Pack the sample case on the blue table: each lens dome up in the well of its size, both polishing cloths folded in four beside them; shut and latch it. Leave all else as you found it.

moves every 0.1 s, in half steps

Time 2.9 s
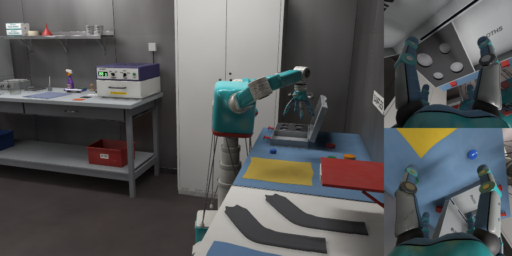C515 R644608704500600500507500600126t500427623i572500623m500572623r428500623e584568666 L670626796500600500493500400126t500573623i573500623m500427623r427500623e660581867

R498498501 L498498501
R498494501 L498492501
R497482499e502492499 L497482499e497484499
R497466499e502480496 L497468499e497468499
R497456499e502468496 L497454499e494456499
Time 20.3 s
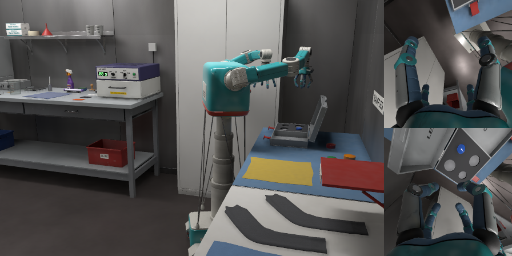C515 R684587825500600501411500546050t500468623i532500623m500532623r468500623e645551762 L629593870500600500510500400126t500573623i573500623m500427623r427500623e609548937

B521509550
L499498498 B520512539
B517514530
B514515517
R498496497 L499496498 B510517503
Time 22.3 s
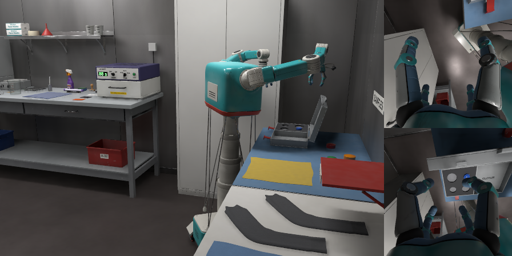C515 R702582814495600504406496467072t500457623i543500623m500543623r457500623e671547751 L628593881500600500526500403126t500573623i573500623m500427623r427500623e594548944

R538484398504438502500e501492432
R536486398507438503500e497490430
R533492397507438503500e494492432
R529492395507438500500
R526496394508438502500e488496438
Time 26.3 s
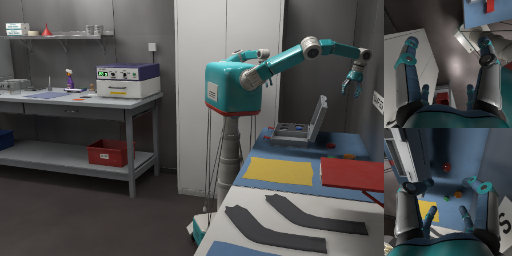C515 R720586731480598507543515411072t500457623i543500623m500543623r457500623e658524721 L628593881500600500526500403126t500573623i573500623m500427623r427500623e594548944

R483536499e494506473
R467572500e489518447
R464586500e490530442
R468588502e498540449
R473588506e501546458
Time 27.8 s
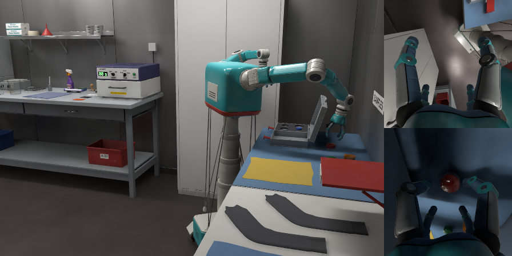C515 R704646735481598507543515411072t500457623i543500623m500543623r457500623e662552705 L628593881500600500526500403126t500573623i573500623m500427623r427500623e594548944

hold
hold
R496530501500502500500
R492560503
R489562502
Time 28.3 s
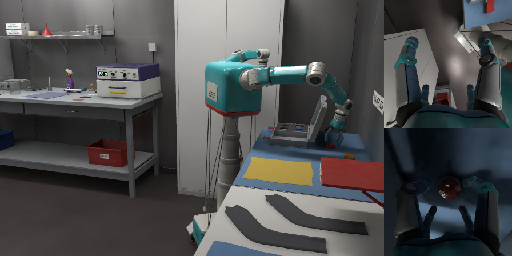C515 R703655735480598507542515410072t500457623i543500623m500543623r457500623e663556706 L628593881500600500526500403126t500573623i573500623m500427623r427500623e594548944

R492544503e508522512
R494522502
hold
hold
Rt500504500i496500500m500496500r504500500
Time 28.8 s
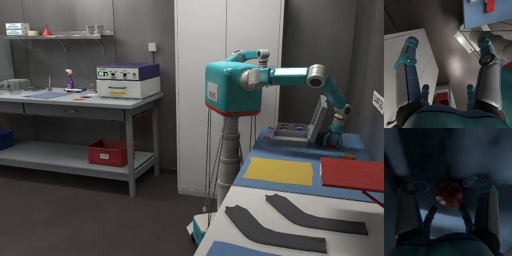C515 R702660735481598507542515411072t500457623i543500623m500543623r457500623e664559708 L628593881500600500526500403126t500573623i573500623m500427623r427500623e594548944

Rt500505500i495500500m500495500r505500500
Rt500505500
Rt500505500i495500500m500495500r505500500
Rt500501500i498500500m500498500r502500500
Rt500505499i493500499m500493499r507500499
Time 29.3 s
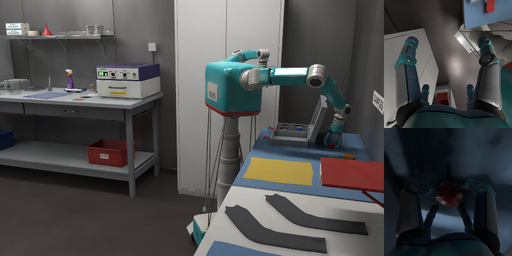C515 R702659735481598507542515411061t500464624i537500623m500538623r463500623e664559708 L628593881500600500526500403126t500573623i573500623m500427623r427500623e594548944

Rt500502500i497500500m500497500r503500500
Rt500506499i493500499m500493499r507500499
R501498497t500499500i500500501m500501500r500500501
R511498495497500492500t500499500i501500500m500501500
R522496493496500486500
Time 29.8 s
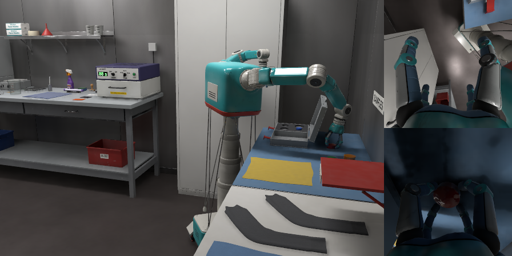C515 R704660735483598506542513410055t500466623i534500623m500534623r467500623e664559708 L628593881500600500526500403126t500573623i573500623m500427623r427500623e594548944

R525496491495500482500t500499500i501500500r499500500
R527496490493500483500
R527496490493500483500
R525496491495500484500t500501500
R516496495498500489500
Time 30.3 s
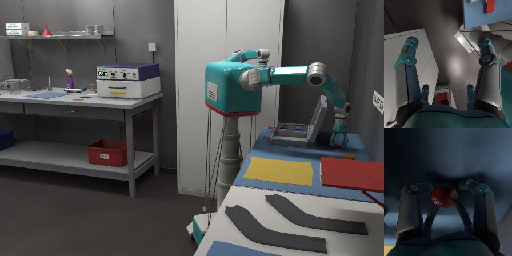C515 R712659732499600501544501410056t500465623i535500623m500534623r465500623e664557709 L628593881500600500526500403126t500573623i573500623m500427623r427500623e594548944

hold
hold
Rt500504500i496500500m500496500r505500500
Rt500505500i495500500m500495500
Rt500502500i495500500r502500500
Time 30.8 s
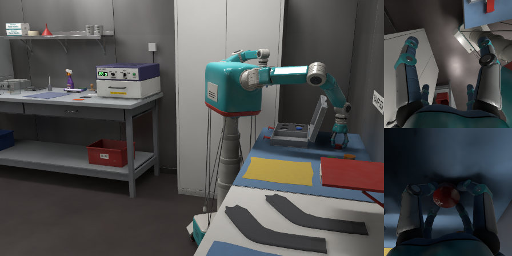C515 R712659732500600501544501410050t500468623i532500623m500531623r467500624e664556709 L628593881500600500526500403126t500573623i573500623m500427623r427500623e594548944

Rt500499500i495500500m500495500r499500500
Rt500502500i498500500m500499500r503500500
Rt500508498i492500497m500492497r511500497
Rt500513496i485500494m500485494r519500494
Rt500515495i480500492m500480492r522500492
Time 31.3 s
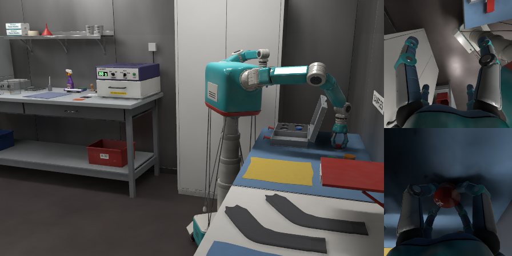C515 R712659732500600501544501410046t500469623i528500622m500528622r469500623e664556709 L628593881500600500526500403126t500573623i573500623m500427623r427500623e594548944

hold
Ri482500493m500482493
hold
hold
R499452498
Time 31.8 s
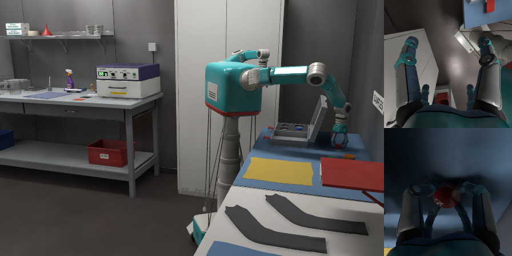C515 R712658732500600501544501410045t500469623i528500622m500528622r469500623e664556709 L628593881500600500526500403126t500573623i573500623m500427623r427500623e594548944

R499408498
R499390498
R497392499
R500392500
R500394500
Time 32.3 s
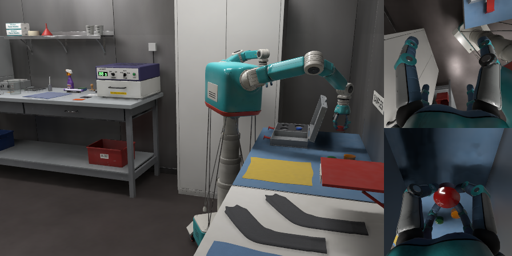C515 R712632732500600501544501410045t500469623i528500622m500528622r469500623e657542702 L628593881500600500526500403126t500573623i573500623m500427623r427500623e594548944

R497394499
R497394499
R498394501e478458495
R500394500
R497394502498498501500
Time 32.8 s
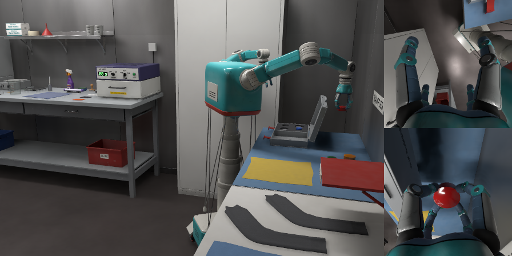C515 R712601732500600501544501410045t500469623i528500622m500528622r469500623e650531699 L628593881500600500526500403126t500573623i573500623m500427623r427500623e594548944

R489398509498496501500
R472414530499490498500
R453434552500484500500
R440456568500478500500e483472507
R434474577500476500500e488472510
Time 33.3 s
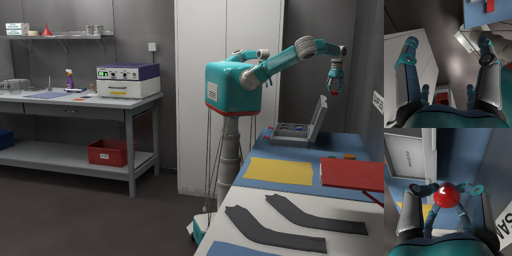C515 R702584744500600500556500417045t500469623i528500622m500528622r469500623e645523700 L628593881500600500526500403126t500573623i573500623m500427623r427500623e594548944

R430482582500474500500e493476514
R430484579500474500500
R431500577501474502500
R434520577501472502500
R440546568500472500500
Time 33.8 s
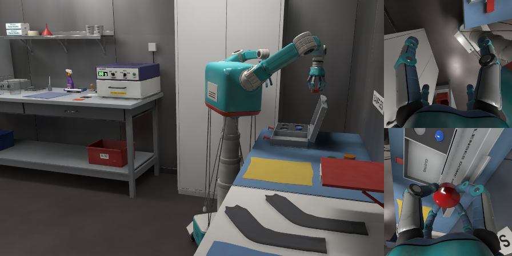C515 R685584764500600500573500432045t500469623i528500622m500528622r469500623e645518705 L628593881500600500526500403126t500573623i573500623m500427623r427500623e594548944

R447564561500474500500e525498534
R451572554501474502500e529502541
R453576552501474502500
R454578550500474500500t500515495i483501494m501483494r521501492
R454580550500474500500
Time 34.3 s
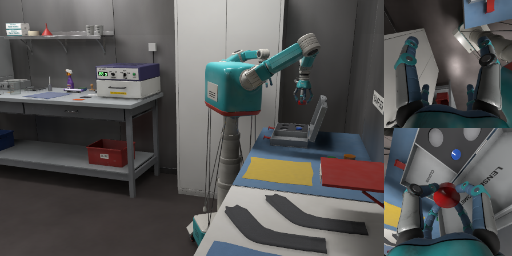C515 R672604779500600500588500453045t500469623i528500622m500528622r469500623e654520717 L628593881500600500526500403126t500573623i573500623m500427623r427500623e594548944

R456580550502476499500
R458582549502476499500e538526573
R463582546501474502500e536532577
R466586544500474500500
R470586541502476499500
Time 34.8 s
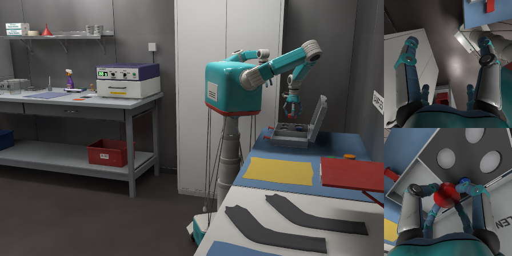C515 R660630794500600500597500477045t500469623i528500622m500528622r469500623e664529736 L628593881500600500526500403126t500573623i573500623m500427623r427500623e594548944

R472578538500478500500
R482548524500486500500
R492518510
hold
hold
